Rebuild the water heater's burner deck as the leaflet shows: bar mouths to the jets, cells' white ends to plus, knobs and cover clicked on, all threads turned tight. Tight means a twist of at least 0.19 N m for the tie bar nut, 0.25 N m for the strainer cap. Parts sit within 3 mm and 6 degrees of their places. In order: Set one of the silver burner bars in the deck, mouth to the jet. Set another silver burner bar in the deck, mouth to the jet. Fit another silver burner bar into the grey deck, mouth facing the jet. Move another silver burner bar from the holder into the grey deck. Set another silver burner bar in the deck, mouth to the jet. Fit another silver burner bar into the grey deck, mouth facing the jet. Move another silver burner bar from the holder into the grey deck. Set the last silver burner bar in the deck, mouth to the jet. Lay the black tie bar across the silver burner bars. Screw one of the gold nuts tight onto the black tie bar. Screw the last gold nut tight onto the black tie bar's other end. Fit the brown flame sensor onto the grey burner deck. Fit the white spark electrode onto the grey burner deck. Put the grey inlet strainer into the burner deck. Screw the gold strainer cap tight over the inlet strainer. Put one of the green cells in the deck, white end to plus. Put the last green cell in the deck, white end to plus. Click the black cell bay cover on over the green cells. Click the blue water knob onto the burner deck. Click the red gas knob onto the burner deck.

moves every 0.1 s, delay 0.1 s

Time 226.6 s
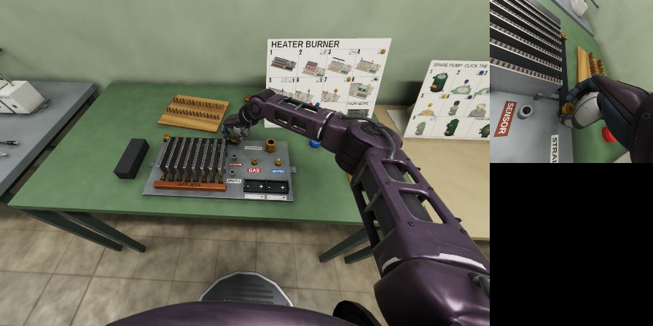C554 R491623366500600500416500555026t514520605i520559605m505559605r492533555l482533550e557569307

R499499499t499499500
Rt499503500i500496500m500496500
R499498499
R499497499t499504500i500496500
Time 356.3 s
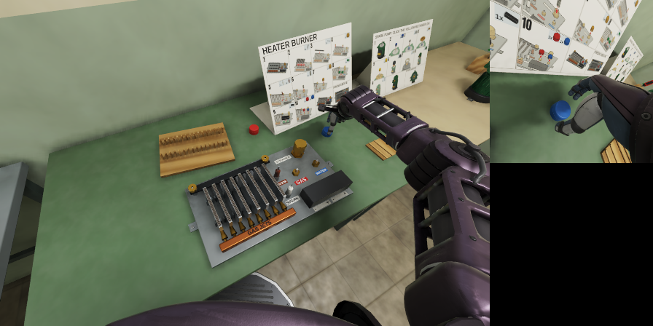C554 R580624382500600499532501595055t513506605i519573605m505573605r492533555l482533550e585568294

hold
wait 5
R499503499
R499507499501500500500
R499511498
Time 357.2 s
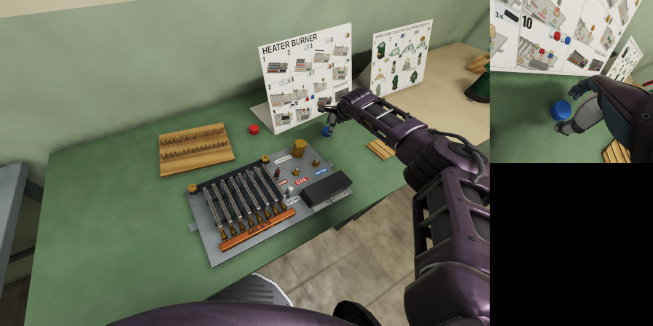C554 R580625382500600499532501595055t513506605i519573605m505573605r492533555l482533550e584569294

R499513498
R499511499
R499507500
R499503499
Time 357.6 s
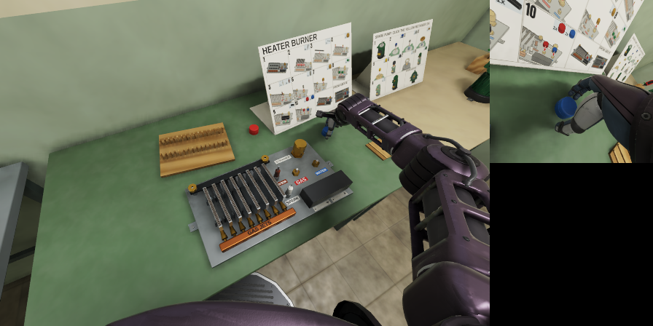C554 R580629382500600500532500595055t513506605i519573605m505573605r492533555l482533550e584571294

hold
hold
hold
Rt501506500i498494500m498494500
Rt502519500i499487501m498488501
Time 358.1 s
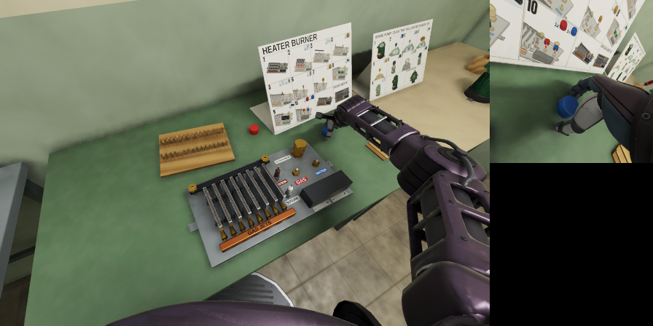C554 R580630382500600500532500595055t513506605i519573605m505573605r492533555l482533550e584572294

Rt503529498i500486500m498486499
Rt504532495i500482497m500483495
Rt504533491i500482496m501483494
Rt504537486m501483494
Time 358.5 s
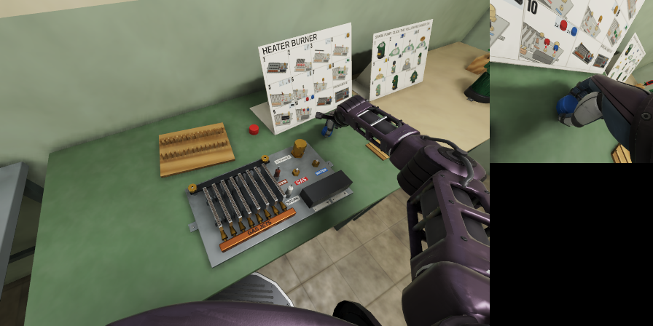C554 R580630382500600500532500595029t516521606i519564606m503562605r492533555l482533550e584572294

Rt501538485i500482496m501484493
Rt500538484m501483493
hold
hold
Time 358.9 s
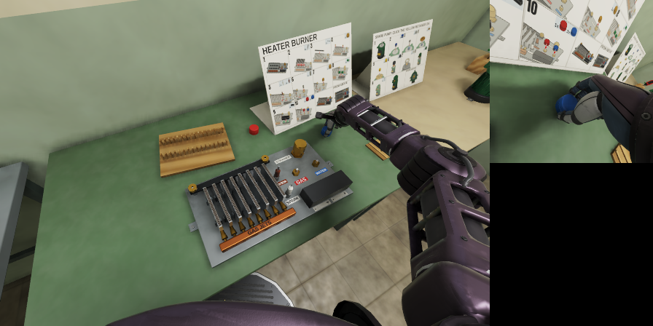C554 R580630382500600500532500595028t517523606i522564606m503561605r492533555l482533550e584572294

R499494499
R499486499
R498474498
R497467494
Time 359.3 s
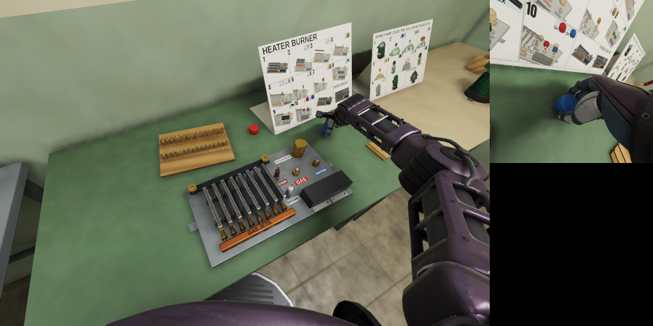C554 R579627382500600500532500595028t516523606i522564606m503561605r492533555l482533550e585570294

R491470483501498500500e521484488
R485480471500495500500
R478489458500492500500
R474494450499490500500
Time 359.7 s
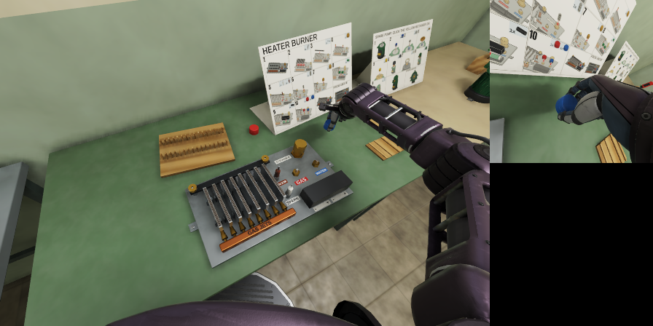C554 R576617375500600501528499596028t516523606i522564606m503561605r492533555l482533550e594565287

R472497446499490500500
R472498447499490501500
R474498451500491501500
R476498455499491501500e515496479
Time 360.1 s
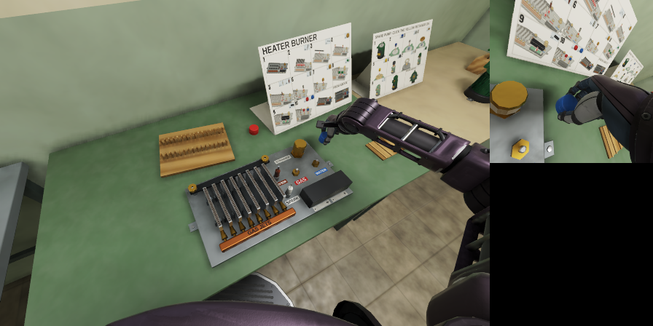C554 R566616355500600501516499599028t516523606i522564606m503561605r492533555l482533550e603565276

R481501465499493500500
R486505475499495500500
R492509487
R496509495
